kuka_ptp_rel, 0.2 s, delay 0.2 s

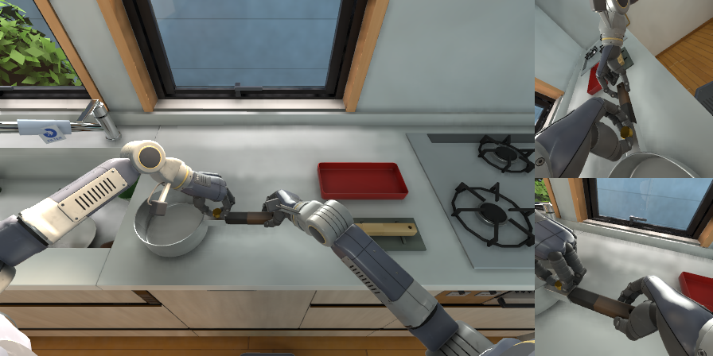R joints 48 25 -86 99 18 -54 55, 479 0 63, 1 50 -87, 100 -1 1, 22, tips 15 29 124, 23 66 125, 6 66 125, -10 43 56, -22 42 51. L joints 51 64 -90 85 93 -63 -55, 479 135 89, 1 0 -100, -16 99 0, 16, tips 15 -32 124, 24 -62 125, 6 -64 125, -9 -40 58, -21 -39 53. Torso joints 665. Base. Camera 110 1 671, 64 0 -77, 0 -100 0

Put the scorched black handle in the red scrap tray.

R: PTP_REL {A1 0.06, A2 -0.03, A3 -0.04, A4 0.00, A5 -0.01, A6 0.02, A7 -0.03}
R: GRIP(7.5)
L: PTP_REL {A1 2.09, A2 -4.71, A3 -1.31, A4 7.34, A5 -21.94, A6 -1.42, A7 29.10}
L: GRIP(1.0)
L: SET_ring({ring_x 0.3, ring_y -1.7, ring_z -0.8})
L: SET_little({little_x -0.5, little_y -1.0, little_z -0.8})
